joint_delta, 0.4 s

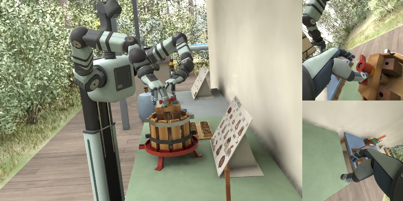R joints 151 31 21 92 46 -13 -17, 575 -348 388, 0 1 -100, 92 -39 0, 53, tips 13 6 104, 20 72 105, 6 72 105, -8 34 55. L joints 121 28 51 104 -4 -34 -84, 429 -41 327, -7 -36 -93, 15 92 -36, 60, tips 24 -1 104, 20 -74 106, 5 -74 105, -8 -34 55. Torso joints 755. Base. Camera 1204 -1299 686, -56 80 -24, 83 55 -10

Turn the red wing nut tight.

R496499500495498498498501t500499500i500501500m500499500r500500500 L494495501488496497494485t480494500i500500500m500501500r500500500 B500500500
